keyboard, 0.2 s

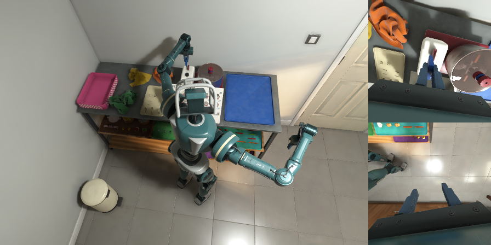R 631 1295 602, -1 100 0, 100 1 8, 60. L -36 1301 1399, -1 100 -1, 99 1 -15, 11. Base. Camera 1578, -4 85 52, 100 4 0

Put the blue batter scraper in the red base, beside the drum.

L> d11 r3 w6 x11
